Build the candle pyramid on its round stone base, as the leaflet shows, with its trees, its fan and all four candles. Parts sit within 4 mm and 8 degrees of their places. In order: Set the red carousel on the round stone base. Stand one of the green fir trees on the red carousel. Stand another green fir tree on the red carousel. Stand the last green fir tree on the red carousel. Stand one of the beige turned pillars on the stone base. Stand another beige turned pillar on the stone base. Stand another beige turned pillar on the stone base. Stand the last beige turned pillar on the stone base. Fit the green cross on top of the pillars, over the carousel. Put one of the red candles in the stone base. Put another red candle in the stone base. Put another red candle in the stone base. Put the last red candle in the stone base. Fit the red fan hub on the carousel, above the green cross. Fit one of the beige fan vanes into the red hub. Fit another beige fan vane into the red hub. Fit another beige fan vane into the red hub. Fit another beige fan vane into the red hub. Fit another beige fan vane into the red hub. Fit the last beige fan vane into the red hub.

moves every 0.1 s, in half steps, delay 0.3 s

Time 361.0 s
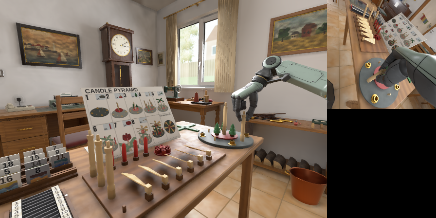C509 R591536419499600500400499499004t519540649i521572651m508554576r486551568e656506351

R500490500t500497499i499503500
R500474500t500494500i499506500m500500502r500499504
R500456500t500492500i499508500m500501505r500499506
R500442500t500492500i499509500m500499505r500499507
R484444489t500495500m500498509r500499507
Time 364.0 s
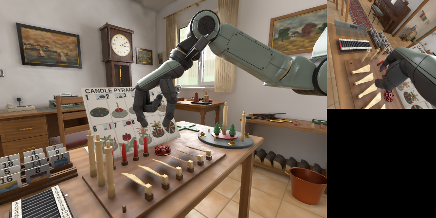C509 R489523346501600500401501513022t519527648i520585650m508552590r486548579e599490352

R447500463500502502500
R465502476
R481502487
hold
R498500500
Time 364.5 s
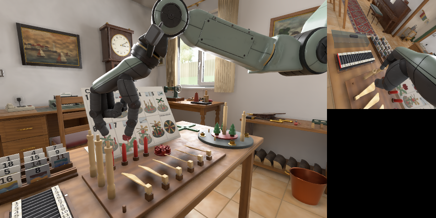C509 R472523333501600500401501515022t519527648i520585650m508552590r486548579e586480346

hold
R500500502
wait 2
R500518500i500498500
R500536500500502500500t500504500i500495500
R500550502i500495500
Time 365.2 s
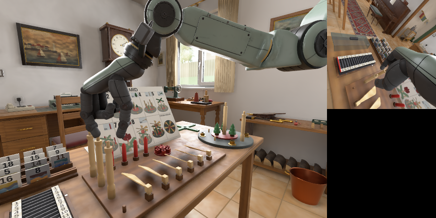C509 R469523331500600500401500515022t519527648i520585650m508552590r486548579e584478345

R500552500t501504500i501494500
R500542500t501504500i501494500
R500526500t500504500i501494500
Rt500504500i501495500
Rt500504500i501495500
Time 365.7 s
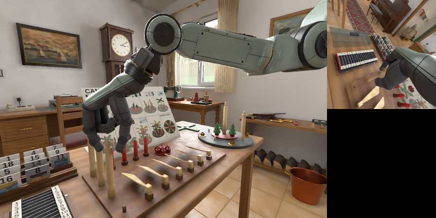C509 R469533331501600500401501516016t519531648i520580650m508552590r486548579e584479345

Rt500504500i500495500
Rt500504500i500495500
Rt499504500i500495500
Rt500503499i501496499
Rt501509497i502490496m500500497r500501498
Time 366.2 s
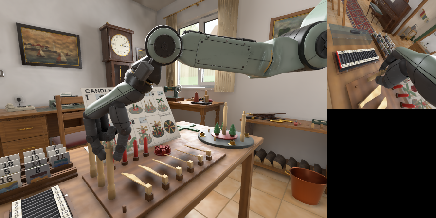C509 R469537331500600500401500516005t520537649i521571650m508553590r486548579e584479345

Rt502516495i503484494m500499496r500500496
Rt502517495i503484494
Rt502518495i502483494m500500496r500500497
R500498500i502483494m500500496r500500497
R500484500m500500496r500500497
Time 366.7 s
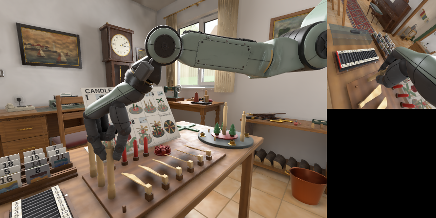C509 R469537331500600500401500516002t519539648i522568650m508552587r486549577e584479346

R502464500m500500496r500501497
R503450504m500500496r500501497
R508448511
R529458539t503517495m500501497r500501497
R553472568
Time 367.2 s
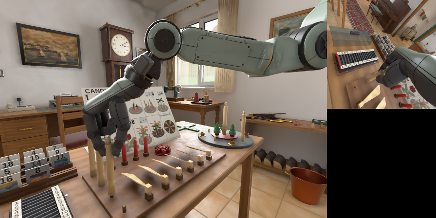C509 R469533331500600500401500516002t519540648i522568650m508552581r486549572e584479346

R564484584
R567488588m500501498r500502498
R567492588
R567494588
R566494586
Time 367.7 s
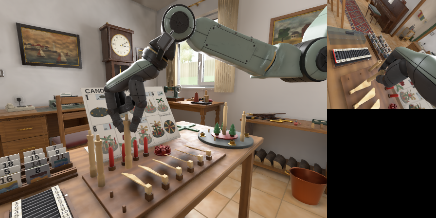C509 R479523344500600500401500516002t519540648i522568650m508553577r486550568e593486351

R566492586
R567492588
R565494590
R565494588
R567494588
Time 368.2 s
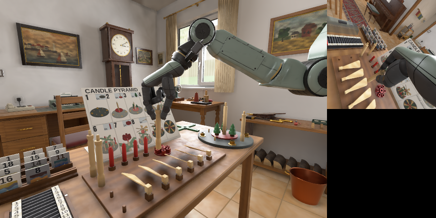C509 R499520369499600500401499516002t519540648i522568650m508554575r486552567e611497362

R566492586
R566492586
R566492586
R568494585
R568492583
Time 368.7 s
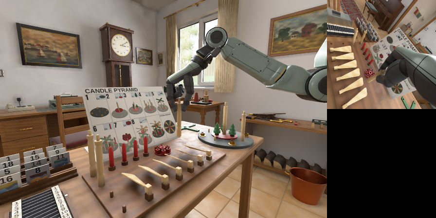C509 R518518393499600500401500516002t519540648i522568650m508554575r486552567e622501369

R570492581
R572492581
R573492580
R573492578
R575492576
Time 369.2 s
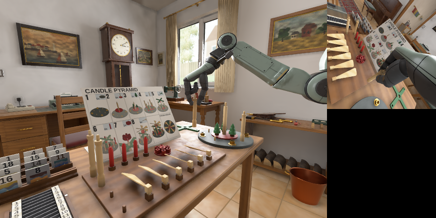C509 R535516413500600500401500516002t519540648i522568650m508554575r486552567e629502373

R578492573t504517495
R582492569
R586492562
R591494553
R597498541
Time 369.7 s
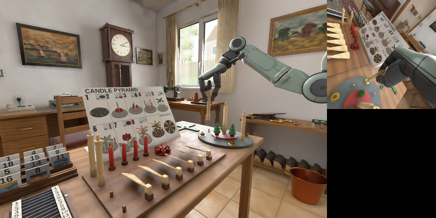C509 R556514434500600500401500516003t519540648i522568650m508554575r486552567e635502379

R599504533
R590526526
R573550521
R541564511
R513564504
